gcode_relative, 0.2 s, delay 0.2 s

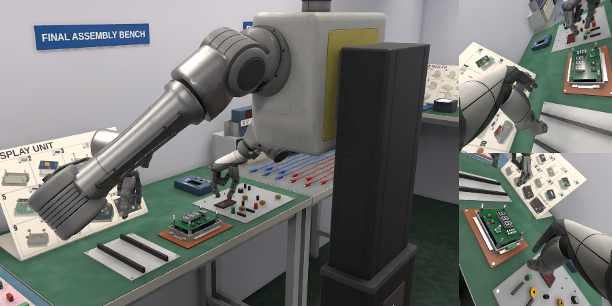R 424 -113 882, 4 1 -100, 87 49 4, 9, tips 16 33 134, 17 68 136, 7 47 80, -11 43 71. L 506 178 910, 0 0 -100, -64 77 0, 84, tips 11 -1 133, 26 -101 135, 7 -101 135, -11 -43 71. Base. Camera -497 899 1418, 64 -72 -28, -75 -66 0

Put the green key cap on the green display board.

T1 G91 G1 X-0.1 Y-7.7 Z-6.9 A-0.1 B0.1 C1.9 S8.4
T2 G91 G1 X0.0 Y0.0 Z0.0 A0.0 B0.0 C0.0 S84.0
